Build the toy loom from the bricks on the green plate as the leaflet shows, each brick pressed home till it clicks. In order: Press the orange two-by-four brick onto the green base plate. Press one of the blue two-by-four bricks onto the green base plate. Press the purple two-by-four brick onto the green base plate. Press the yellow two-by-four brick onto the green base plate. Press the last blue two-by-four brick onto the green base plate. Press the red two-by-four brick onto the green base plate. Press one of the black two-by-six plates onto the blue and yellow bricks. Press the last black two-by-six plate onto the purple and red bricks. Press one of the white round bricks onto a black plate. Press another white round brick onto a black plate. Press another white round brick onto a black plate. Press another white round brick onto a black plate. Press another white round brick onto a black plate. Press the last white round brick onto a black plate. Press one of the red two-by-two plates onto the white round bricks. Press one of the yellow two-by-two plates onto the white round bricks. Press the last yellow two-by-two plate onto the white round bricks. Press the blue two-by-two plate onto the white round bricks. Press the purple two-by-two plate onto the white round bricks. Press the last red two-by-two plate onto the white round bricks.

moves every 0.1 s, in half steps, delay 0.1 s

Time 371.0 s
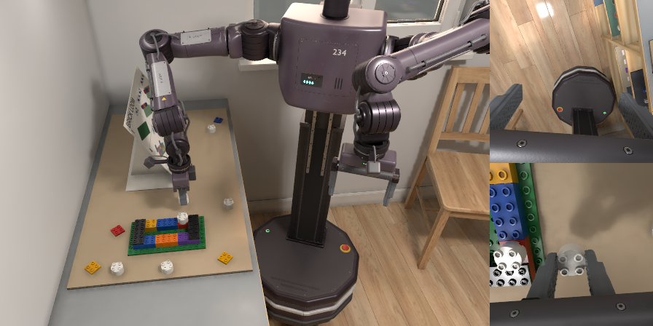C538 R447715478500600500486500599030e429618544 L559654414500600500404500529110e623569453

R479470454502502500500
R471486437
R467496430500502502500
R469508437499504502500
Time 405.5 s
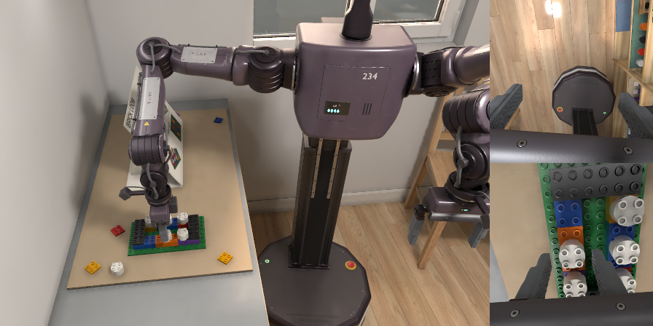C538 R438714442500600500487500599046e435611508 L594654382500600500400500506110e647569434

R439488450500498500500
R432494444500498500500
R431498442500496500500
R433500444
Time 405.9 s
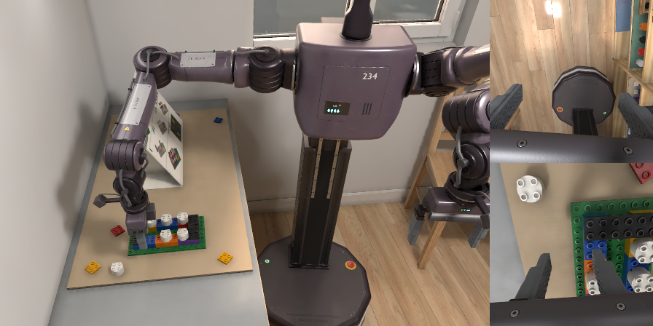C538 R423711431501600500485500599046e434613500 L594654381500600500400500506110e647569434

R439506450500498502500
R447514457
R462520470499498502500
R477520483
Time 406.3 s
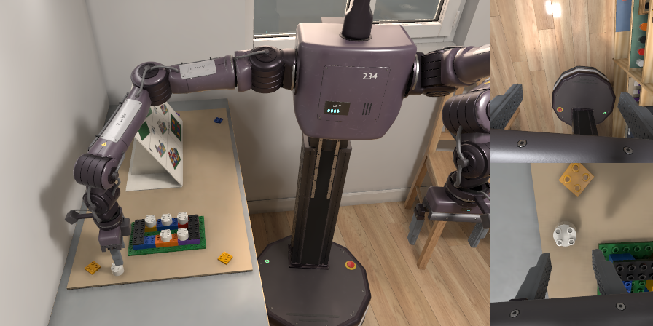C538 R410714420501600500484500599046e435618486 L594654382500600500400500506110e647569434

R490510494
hold
R501498504
R502498501500500500500
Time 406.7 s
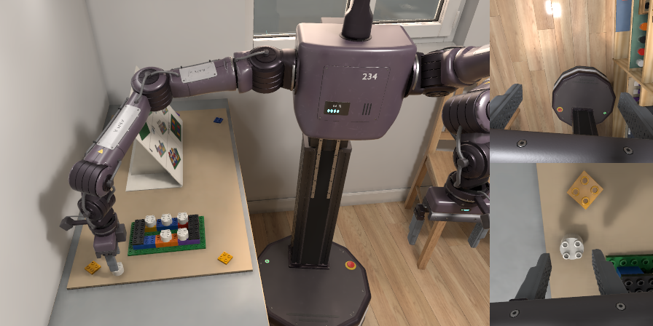C538 R408716419500600500483500599046e436620482 L594654382500600500400500506110e647569434

R502498501
hold
R503502503
R503520503
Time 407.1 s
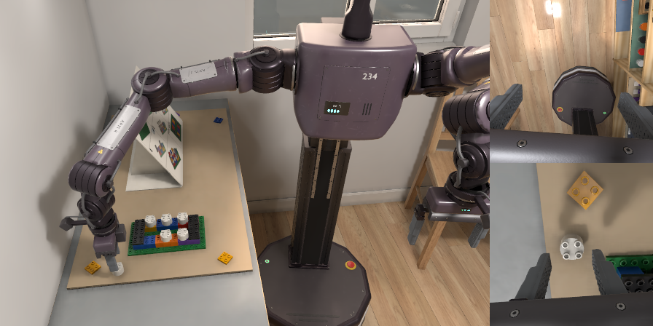C538 R408717418500600500483500599046e436620482 L594654381500600500400500506110e647569434

R501538504500502500500
R502538501
R502528501500500500460
R502514501500500500460
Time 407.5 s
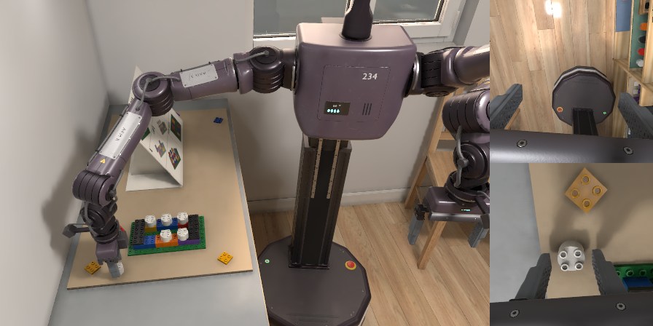C538 R408724419500600500484500599046e437622480 L594654382500600500400500506110e647569434

R502504501500500502460
R502500501
R503498503500500500466
hold
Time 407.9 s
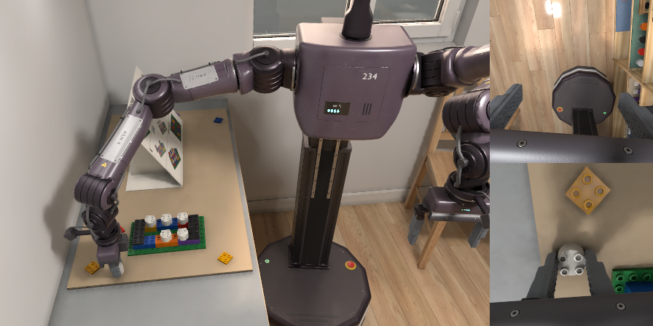C538 R408726418500600500484500599030e437623479 L594654382500600500400500506110e647569434

hold
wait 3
R500478502
R500458502498500500500
R502450501
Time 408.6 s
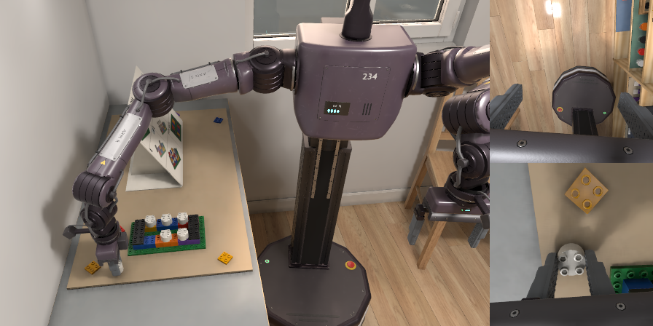C538 R408723418500600500484500599030e437623479 L594654381500600500400500506110e647569434

R508450506
R522450526
R538454547500502500500
R552468566500504500500
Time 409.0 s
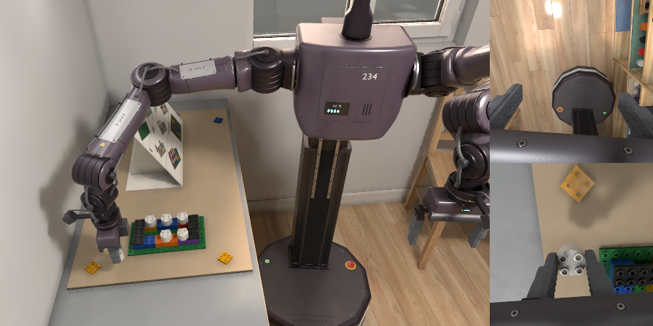C538 R411712422500600500484500599030e435618486 L594654381500600500400500506110e647569434

R560484581502504500500
R561500578501504498500
R555510567500504498500
R535524543
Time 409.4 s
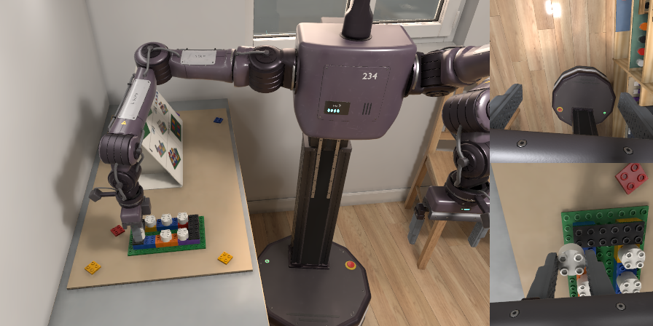C538 R423710438500600500487500599030e435612503 L594654382500600500400500506110e647569434

R515530519
R506522507
hold
R502498501
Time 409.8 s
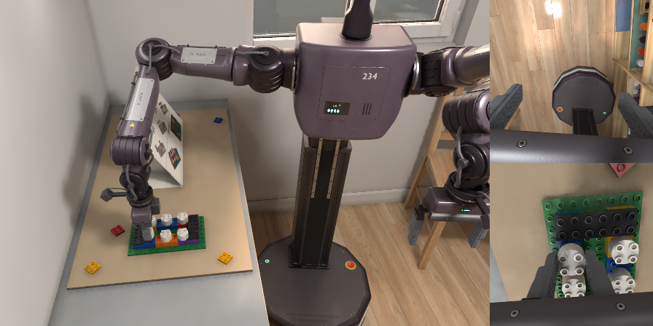C538 R426715441500600500488500599030e435611507 L594654381500600500400500506110e647569434

hold
hold
hold
R502506501
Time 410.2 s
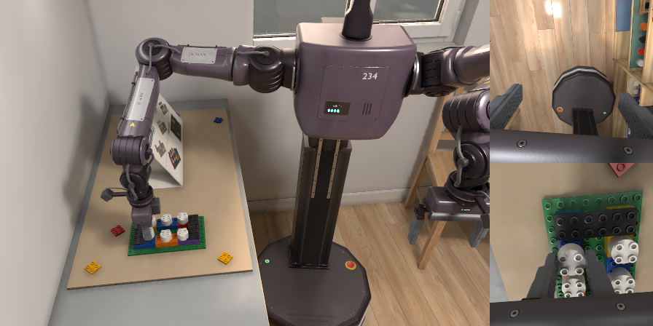C538 R427715442500600500488500599030e435611507 L594654382500600500400500506110e647569434

R504512501
R504512501
R502508501
R500506502
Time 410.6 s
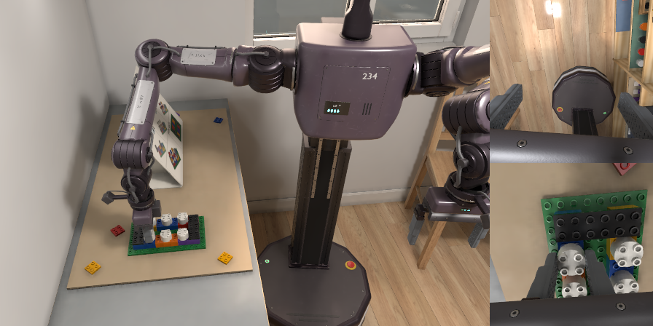C538 R427718441500600500488500599030e435611506 L594654382500600500400500506110e647569434

R500504502
R502502501
hold
hold
R502508501
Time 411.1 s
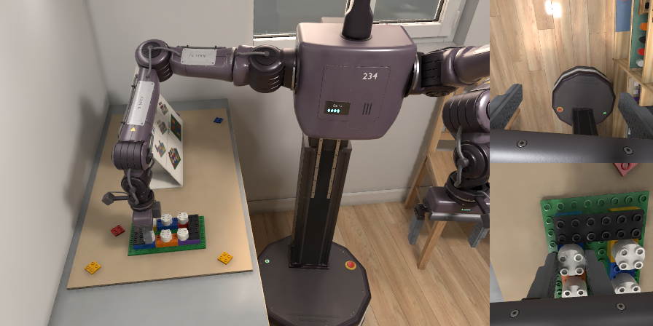C538 R427718441500600500488500599030e435611505 L594654382500600500400500506110e647569434

R502514501
R502518501
R502520501
hold
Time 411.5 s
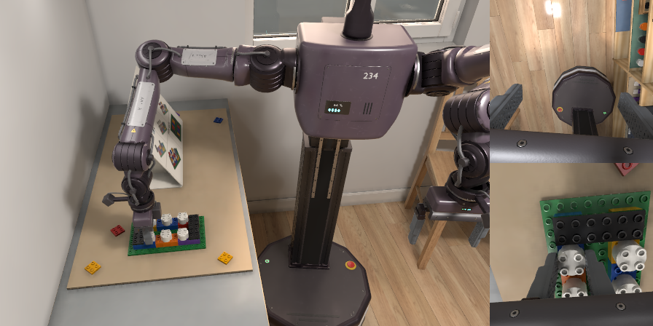C538 R427719441500600500488500599030e435612505 L595654382500600500400500506110e647569434

hold
hold
hold
R502510501
R502500501500498500516
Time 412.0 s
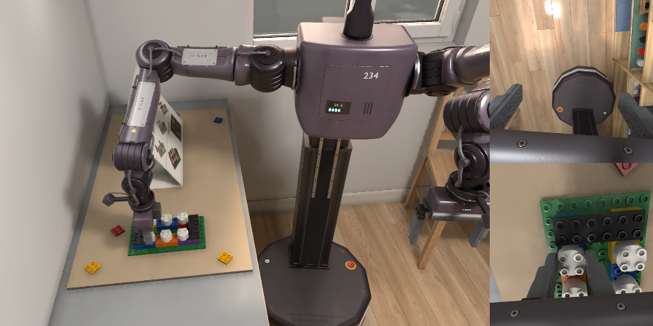C538 R427719441500600500488500599030e435612504 L595654382500600500400500506110e646569434

R502498501
hold
hold
hold
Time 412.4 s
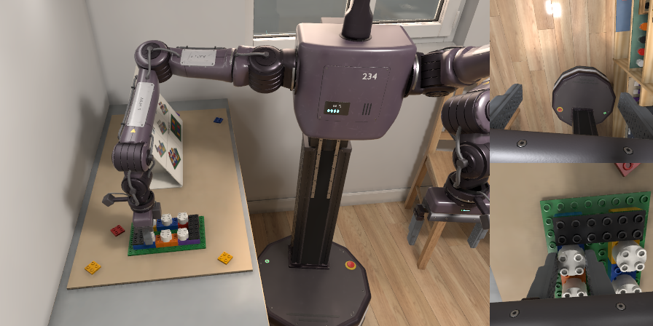C538 R427719441500600500487500599030e435611505 L594654381500600500400500506110e647569434

hold
hold
hold
R502476501
R499458504500498500500
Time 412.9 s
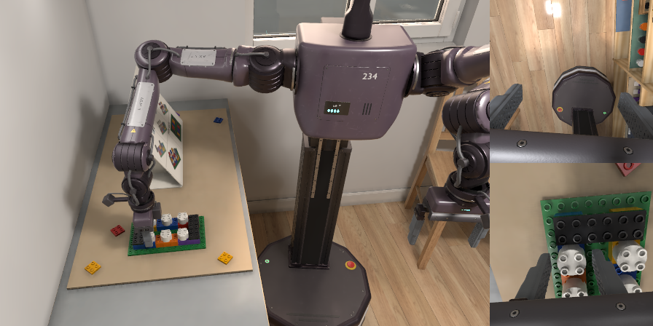C538 R427719441500600500487500599046e435611505 L594654382500600500400500506110e647569434

R484460512500488500500
R465474518500478500500
R454486523500470500500
R447492527500466500500
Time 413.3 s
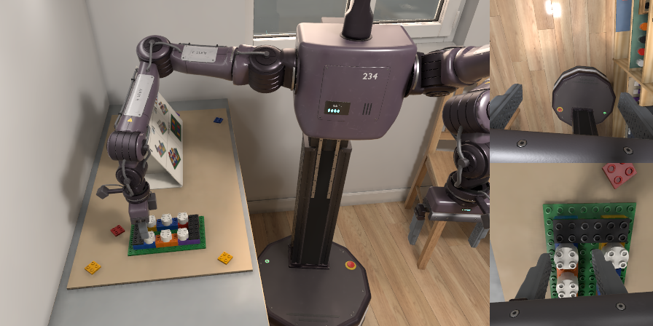C538 R423712443500600500478500598046e435609509 L595654382500600500400500506110e647569434

R445494527500466500500
R447496529500466500500
R447498529500464500500
R447502529500466502500
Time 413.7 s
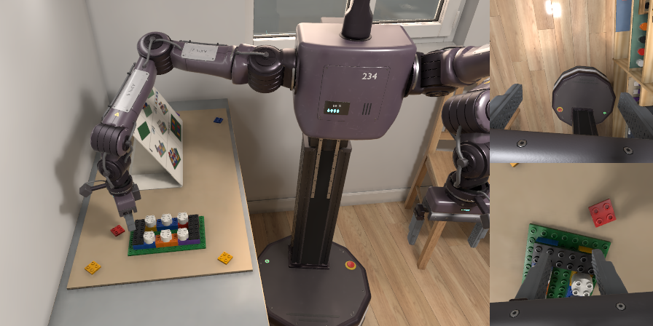C538 R411711449500600500454500589046e436608511 L594654382500600500400500506110e647569434

R453510525500468502500
R462516521500472500500
R478526511500482500500
R493530506
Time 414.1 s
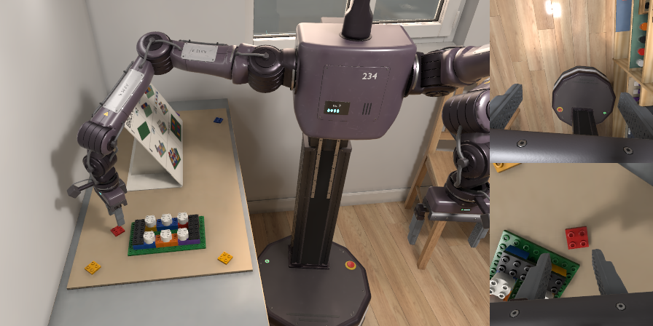C538 R400713455500600500434500575046e436608509 L594654382500600500400500506110e647569434

R502520501
hold
R503498503498500500500
hold
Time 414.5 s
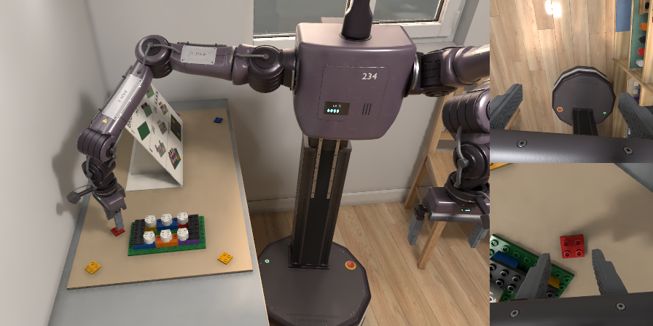C538 R399718455500600501432500573046e435609507 L594654382500600500400500506110e647569434

hold
R501520504
R499540504
R500540502
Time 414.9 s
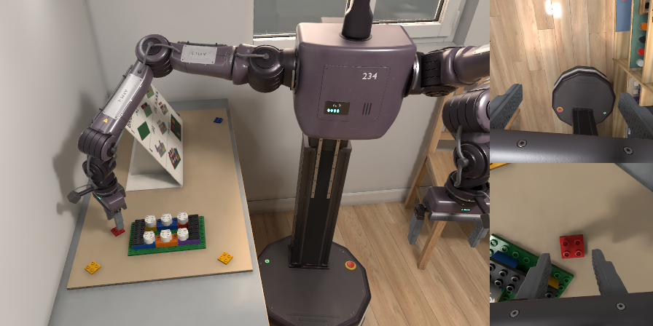C538 R399720455500600500432500573046e435609507 L594654382500600500400500506110e647569434

R500528502500498502460
R502516501500498502460
R503506503500500500460
hold
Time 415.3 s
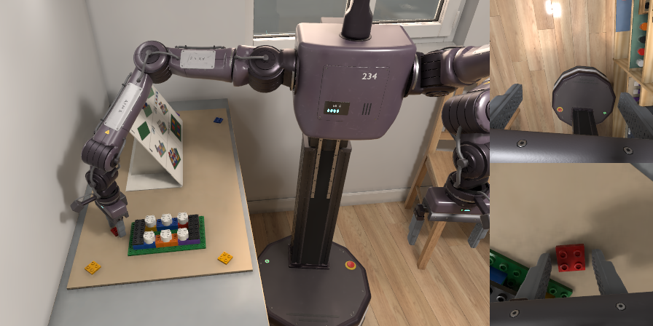C538 R399727455500600500431500572046e435611504 L594654382500600500400500506110e647569434

R502498501500500500469
hold
hold
hold
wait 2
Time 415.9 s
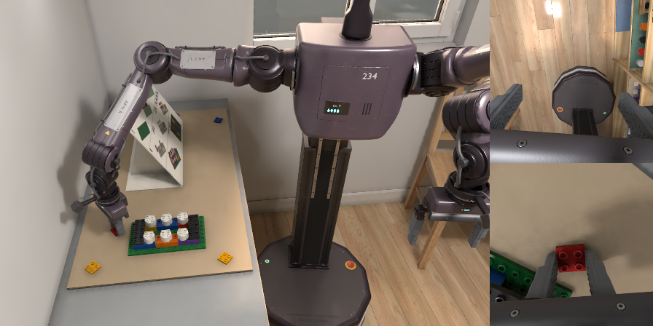C538 R399727456500600501431500572031e435612504 L594654382500600500400500506110e647569434

hold
R502472501
R502446501
R501434504
R505438503500502500500e503490522
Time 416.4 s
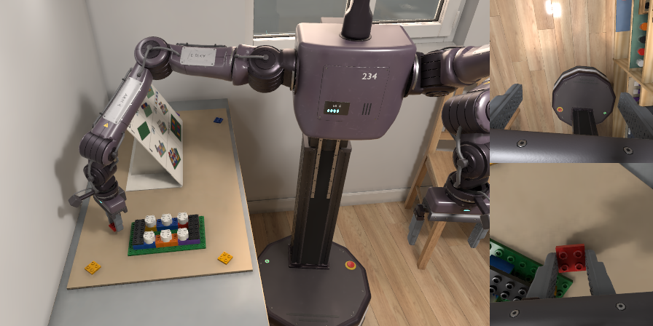C538 R399720455500600500431500572031e435610506 L594654382500600500400500506110e647569434

R517454502500512500500e503496522
R530470503500522500500
R541482507500528500500
R547486508500532498500
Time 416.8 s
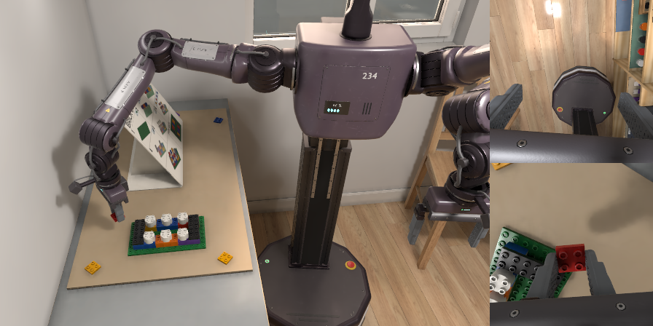C538 R403711456500600500440500580031e436607512 L594654382500600500400500506110e647569434

R551492507500534498500
R551496507500534500500
R550498505500532500500
R550500505500532500500
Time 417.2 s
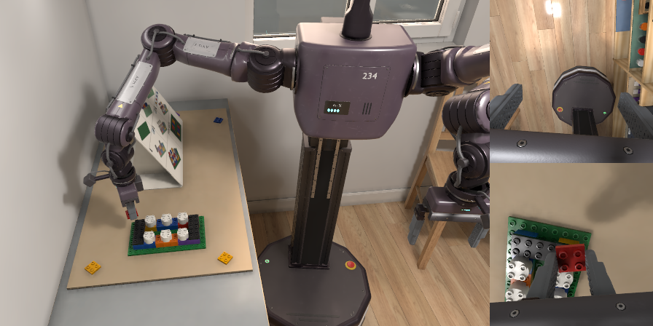C538 R414710457500600500462500592031e438605517 L594654382500600500400500506110e647569434

R546504506500530500500
R541508507500528500500
R530508505500522500500
R521508501500514500500
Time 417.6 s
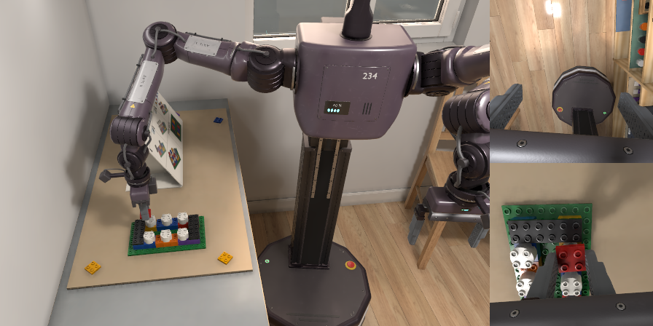C538 R423711457500600500483500599031e438604520 L594654382500600500400500506110e647569434

R511504502
R505500503
hold
hold
R502504501
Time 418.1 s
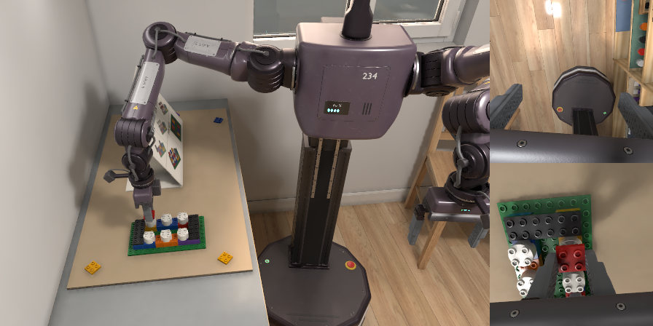C538 R425712457500600500487500599031e438604520 L594654382500600500400500506110e647569434

R502508501500502500500
R502508501
R500506502
R500506502
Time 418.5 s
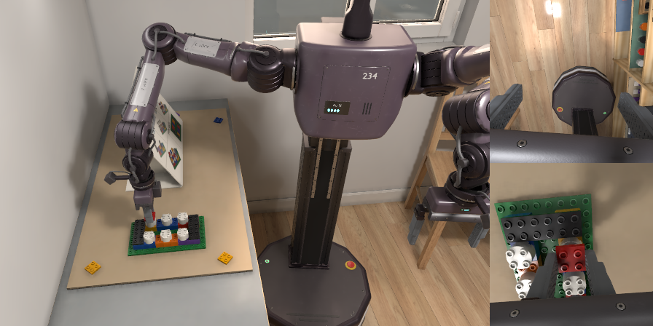C538 R425714457500600500488500599031e438605519 L594654382500600500400500506110e647569434

R502506501
R502504501
hold
hold
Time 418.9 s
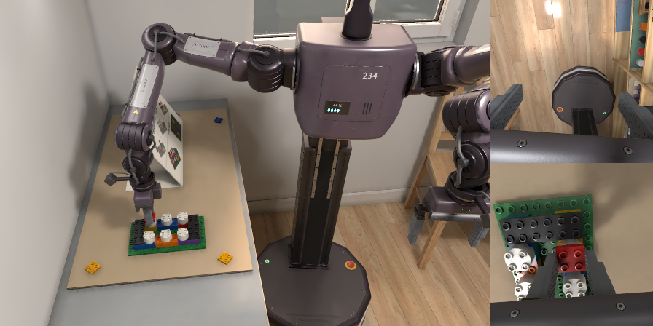C538 R425715457500600500488500599031e438605518 L594654382500600500400500506110e647569434

hold
R502508501
R502514501
R502518501
R502520501
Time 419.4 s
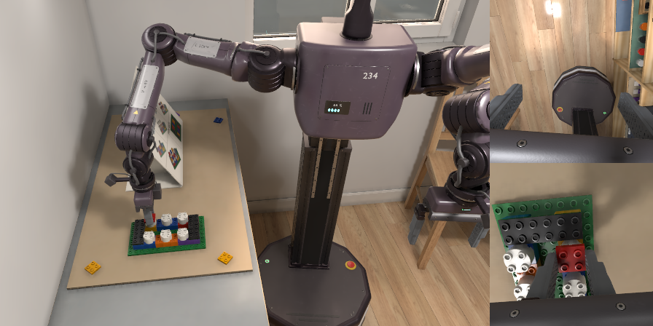C538 R425716457500600500488500599031e438605518 L595654382500600500400500506110e647569434

hold
hold
hold
hold
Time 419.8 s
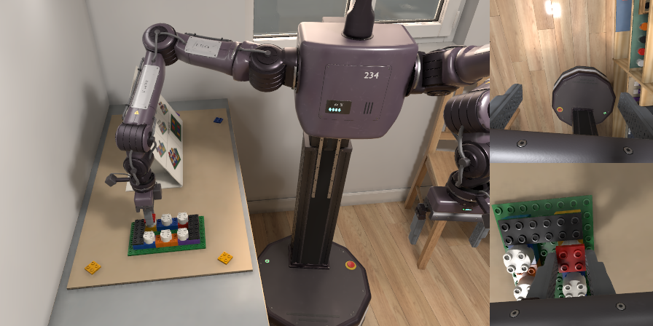C538 R425716457499600500488500599031e438605517 L595654382500600500400500506110e646569434

R503510503
R503500503500500500515
R503498503
hold
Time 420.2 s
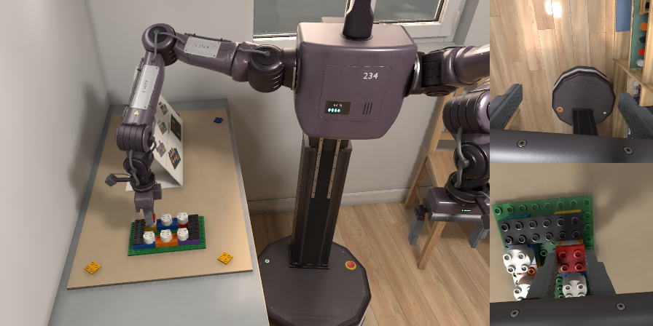C538 R425716457500600500488500599031e438605518 L594654381500600500400500506110e646569434

hold
hold
hold
hold
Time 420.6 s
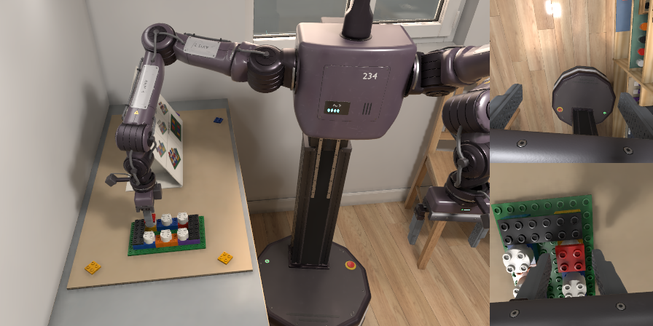C538 R425716457500600500488500599046e438605518 L594654382500600500400500506110e647569434

hold
R502484500e501504504
R508470498e502504510
R534470486500510500500
R563476471500522500500
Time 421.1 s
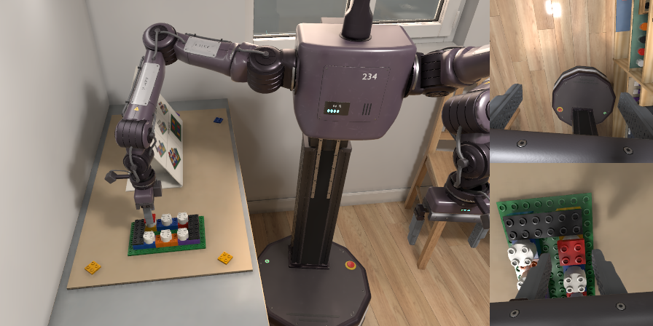C538 R426712457499600500489500599046e438605520 L594654382500600500400500506110e647569434

R583486458500528500500
R590494454500532500500
R592498454500532500500
R592498456500532498500
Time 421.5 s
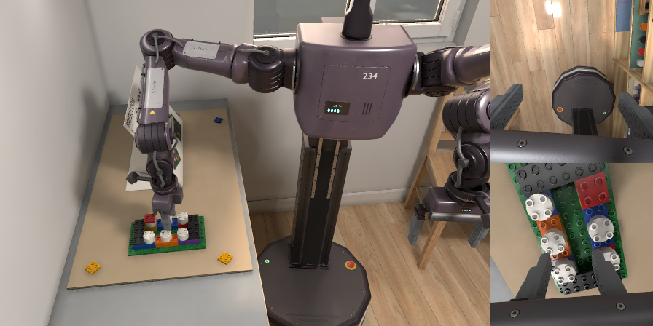C538 R444710447500600500511500599046e437608514 L594654381500600500400500506110e647569434

R594498455500532498500
R595498457500532500500
R594500455500532500500
R592502456500532500500
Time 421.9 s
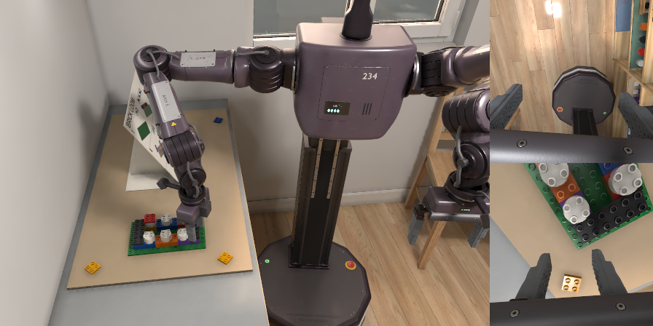C538 R464710436500600500534500594046e434613500 L594654382500600500400500506110e647569434

R585514460500532500500
R572524467500528500500e514530421
R544532479498520500500e514516443
R521532491498514500500e508514472
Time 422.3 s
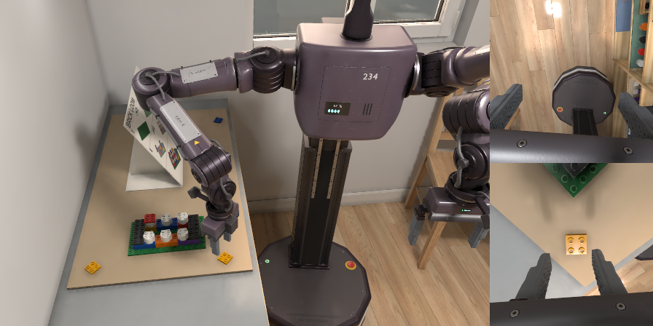C538 R481714427500600500554500584046e436620482 L594654381500600500400500506110e647569434

R506522501e504510489
hold
hold
hold
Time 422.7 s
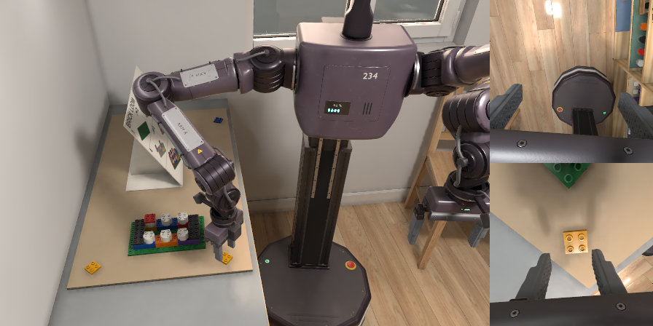C538 R482718427500600500558500582046e437622479 L594654382500600500400500506110e647569434

R500520508
R500542516
R501542514
R501528506500500498460
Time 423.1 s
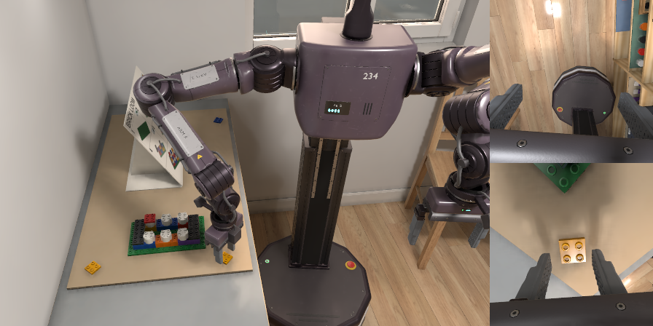C538 R482724429500600500558500582046e437623479 L594654382500600500400500506110e647569434

R500516502500500498460
R502506501500500500460
hold
hold
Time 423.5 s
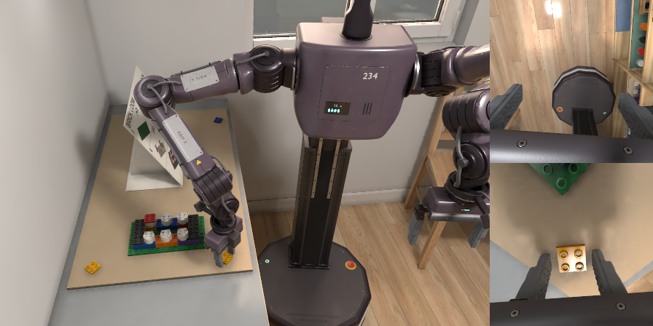C538 R482727429501600500558500582045e437624479 L594654382500600500400500506110e647569434

R500498502500500500462
hold
hold
hold
hold
